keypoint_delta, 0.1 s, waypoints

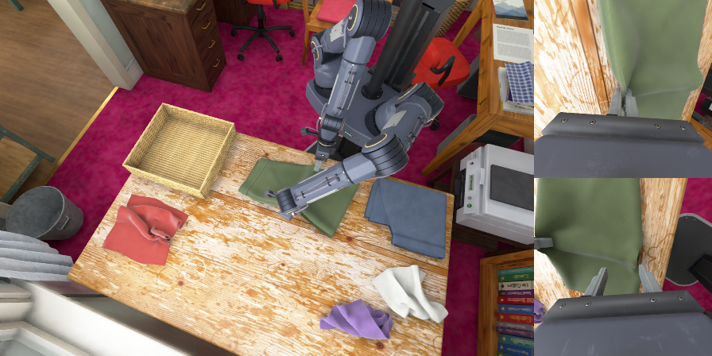R 173 970 505, -11 97 -21, 24 23 94, 57. L 66 1008 328, 13 97 23, 49 -26 83, 5. Base. Camera 1837, -4 91 41, 100 4 0

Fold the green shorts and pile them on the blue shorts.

R500497501528503490480501514 L501500500497501496501499503 B500501500
